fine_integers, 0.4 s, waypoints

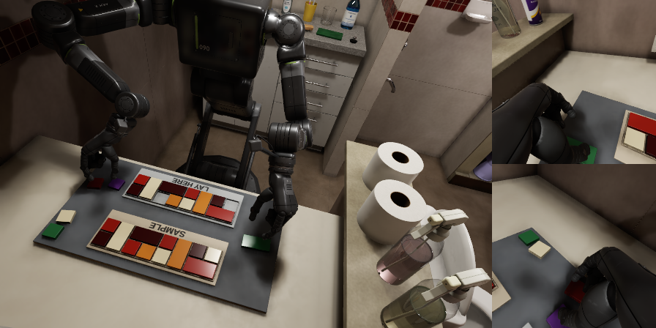R 542 -184 861, 35 16 -92, 42 -91 0, 27, tips 15 18 124, 15 76 126, 6 43 74, -10 40 66, -21 39 59. L 599 281 915, 35 -35 -87, -72 -70 -1, 26, tips 15 -18 125, 15 -76 126, 7 -44 74, -10 -40 66, -21 -39 60. Base. Camera 985 270 1515, -69 -8 -72, -23 97 11
54190,-18417,86072,-29347,-6465,-5887,2664,1480,1800,12445,1521,7591,12588,641,4337,7384,-977,4005,6583,-2108,3889,5946,59934,28130,91471,26340,-11138,7062,2643,1488,-1820,12458,1461,-7553,12552,666,-4373,7366,-984,-4024,6556,-2138,-3898,5960,0,0,0

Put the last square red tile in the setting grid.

54237,-21503,84941,-30000,-3590,-6701,2654,1481,1731,12442,1522,7589,12586,641,4344,7353,-987,4009,6417,-2124,3933,5909,59930,28115,91451,26334,-11132,7063,2630,1498,-1839,12459,1455,-7508,12551,666,-4377,7380,-991,-3977,6541,-2110,-3903,5972,-19,52,1
